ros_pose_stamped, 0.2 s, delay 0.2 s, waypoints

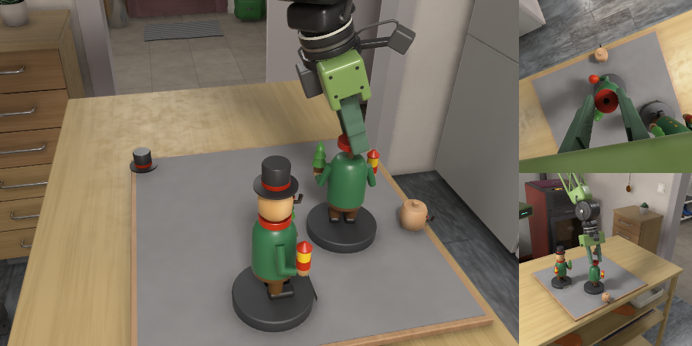R 983 -163 986, 30 -14 -94, -44 -90 -1, 36. Camera 576 -571 1319, 44 70 -56, 85 -53 0
pose: {position: {x: 0.9827, y: -0.1631, z: 0.9858}, orientation: {x: 0.960, y: -0.221, z: 0.166, w: 0.035}}
gripper: {position: 0.0360}

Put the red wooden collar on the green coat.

pose: {position: {x: 0.9826, y: -0.1634, z: 0.9860}, orientation: {x: 0.960, y: -0.221, z: 0.166, w: 0.035}}
gripper: {position: 0.0320}
